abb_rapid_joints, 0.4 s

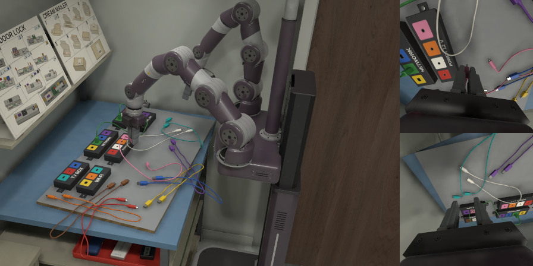R joints 17 -3 10 138 9 21 -20, 335 -260 207, 25 -2 -97, 8 100 0, 36. L joints -22 48 -2 92 -6 42 88, 497 26 105, 3 6 -100, -88 48 0, 12. Torso joints 751. Base. Camera -19 1512 1074, 14 -85 -51, -98 -19 6
T_ROB_R: MoveAbsJ [16.8,-3.3,10.0,138.4,8.8,20.7,-19.8], vmax, fine, tool0;
T_ROB_R: g_MoveTo 35.7;
T_ROB_L: MoveAbsJ [-22.3,47.6,-1.5,91.6,-5.8,42.0,88.0], vmax, fine, tool0;
T_ROB_L: g_MoveTo 11.8;
Set_torso [750.7];
Set_base [0.0,0.0,0.0];

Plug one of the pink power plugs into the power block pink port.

T_ROB_R: MoveAbsJ [16.8,-3.3,10.0,138.4,8.9,20.7,-19.9], vmax, fine, tool0;
T_ROB_L: MoveAbsJ [-27.4,48.3,-1.6,89.7,-16.6,41.2,86.0], vmax, fine, tool0;
T_ROB_L: g_MoveTo 8.2;
Set_base [0.1,0.0,0.0];
